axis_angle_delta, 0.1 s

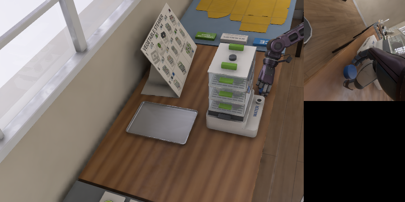R 490 -228 17, 24 0 -97, -1 100 0, 48, tips 13 9 105, 20 70 105, 6 70 105, -8 34 55, -18 33 50. Base. Camera 546 963 1057, 28 -68 -67, -96 -27 -13

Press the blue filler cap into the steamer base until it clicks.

position: 0.0 0.0 0.0; gripper: 2.7; thumb: 0.0 1.2 0.0; index: 0.0 -1.2 0.0; middle: 0.0 -1.2 0.0; ring: 0.0 0.0 -0.1; little: 0.0 0.0 0.0
base: 0.0 0.0 0.0
